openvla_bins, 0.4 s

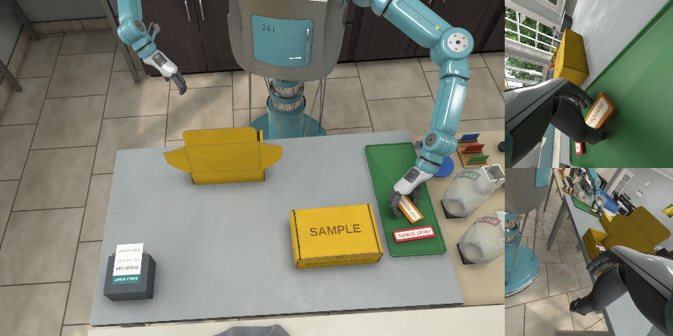R -270 -292 1417, 11 48 87, 74 55 -39, 69, tips 15 5 125, 21 89 125, 4 89 125. L 474 118 1256, 21 80 57, 90 -39 21, 58, tips 15 -10 125, 21 -83 126, 4 -83 125. Base. Camera 1950, -5 -53 -84

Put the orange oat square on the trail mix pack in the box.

128 128 128 128 128 128 185 128 128 128 128 128 128 128 128 128 128 128 128 128 128 128 115 128 123 128 128 134 128 128 134 128 128 128 128
